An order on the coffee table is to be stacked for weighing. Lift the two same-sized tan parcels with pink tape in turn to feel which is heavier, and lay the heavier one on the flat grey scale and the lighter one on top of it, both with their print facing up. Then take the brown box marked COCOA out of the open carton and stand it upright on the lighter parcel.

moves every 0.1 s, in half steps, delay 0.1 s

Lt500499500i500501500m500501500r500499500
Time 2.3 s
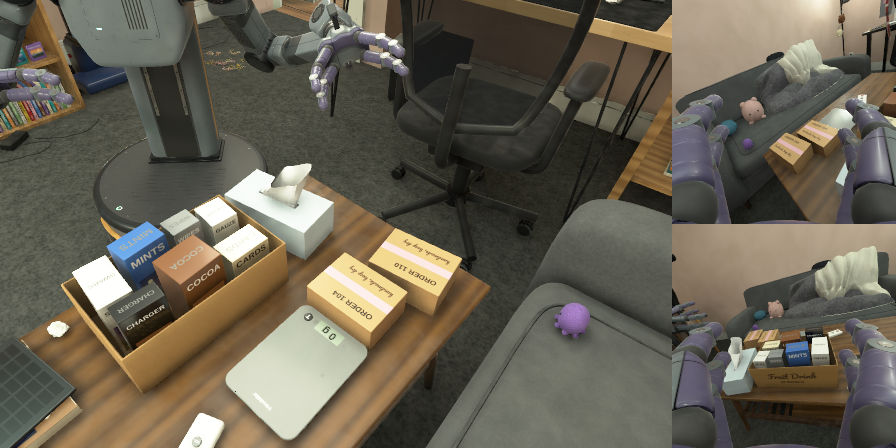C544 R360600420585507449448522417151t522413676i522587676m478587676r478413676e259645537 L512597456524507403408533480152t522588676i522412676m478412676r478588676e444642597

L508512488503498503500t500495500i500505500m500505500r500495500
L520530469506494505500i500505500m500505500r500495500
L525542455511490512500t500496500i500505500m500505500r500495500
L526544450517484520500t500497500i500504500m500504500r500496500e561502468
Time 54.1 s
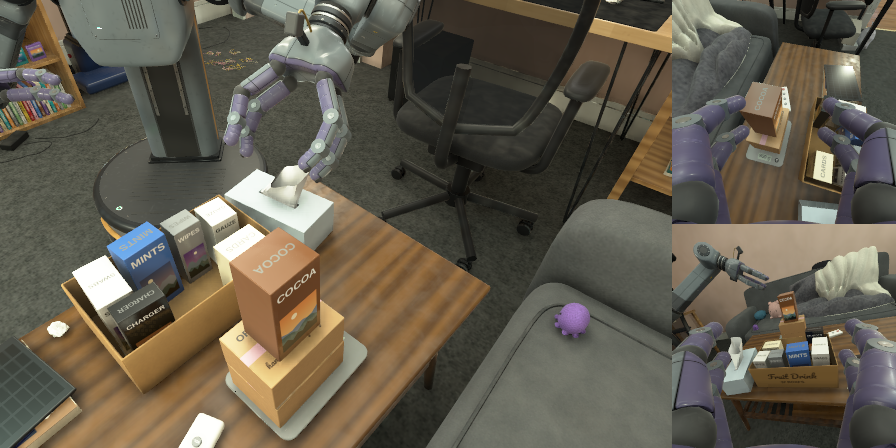C544 R360600420586507449448522417151t522413676i522587676m478587676r478413676e259644537 L479583374464560429411501546097t522558676i522442676m478442676r478558676e506596510

L488498522
hold
hold
hold
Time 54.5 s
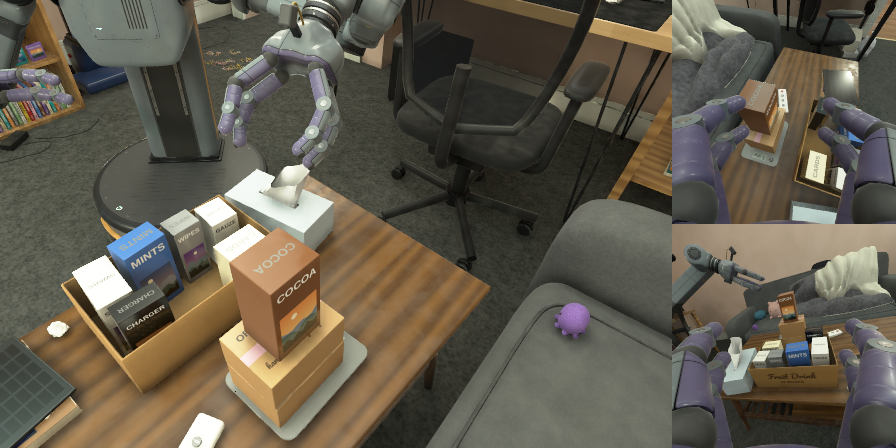C544 R360601420585507449448522417151t522413676i522587676m478587676r478413676e259644537 L476583378465558426410501544097t522558676i522442676m478442676r478558676e509596520

hold
hold
L501500501
hold
hold
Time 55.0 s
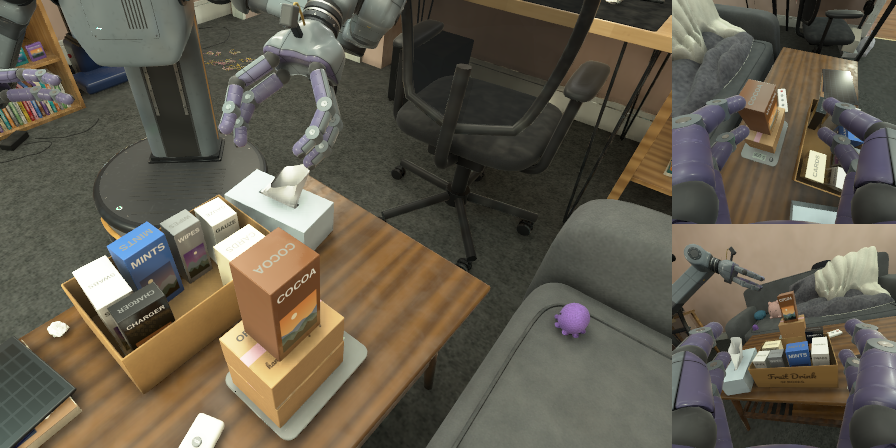C544 R360600420585507449448522417151t522413676i522587676m478587676r478413676e259644537 L477583378464558427410501544097t522558676i522442676m478442676r478558676e509596519

hold
hold
hold
hold
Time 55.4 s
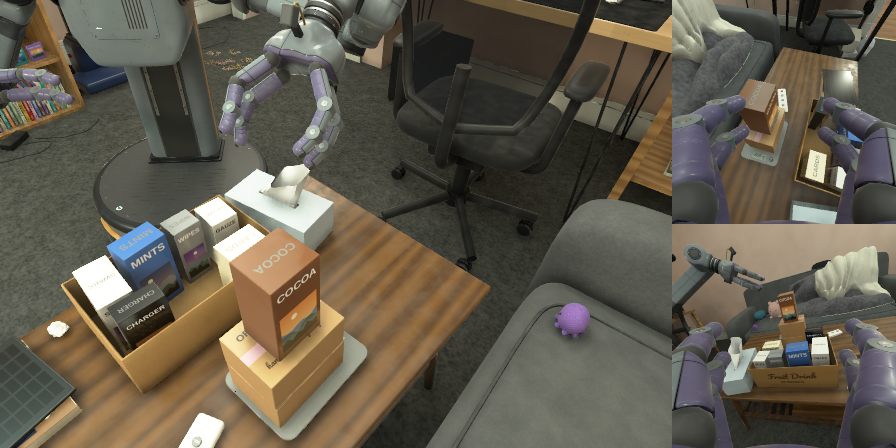C544 R360600420585507449448522417151t522413676i522587676m478587676r478413676e259644537 L477583378464558427410501544097t522558676i522442676m478442676r478558676e509596520

hold
hold
hold
hold
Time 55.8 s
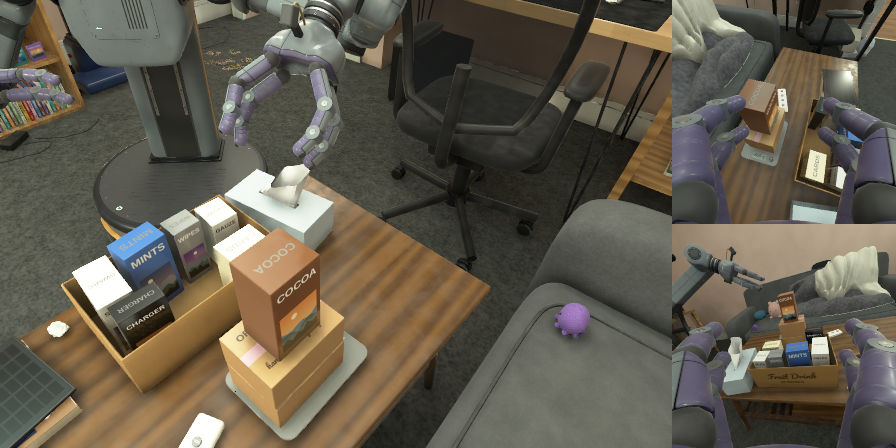C544 R360600420585507449448522417151t522413676i522587676m478587676r478413676e259644537 L477583378464558427410500544097t522558676i522442676m478442676r478558676e509596520

done
